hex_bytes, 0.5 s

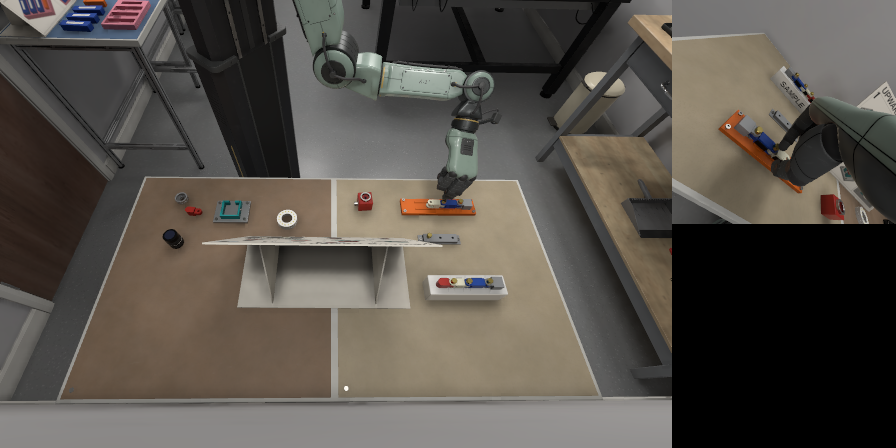R 322 680 512, -21 98 -8, 2 -7 -100, 8, tips 19 37 149, 21 75 150, 8 52 89, -14 49 80. Base. Camera 741, 2 86 50, 100 -2 0

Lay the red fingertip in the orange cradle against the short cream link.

7F180C7CD800800800EE380080080080280C801800800800800800800800800800
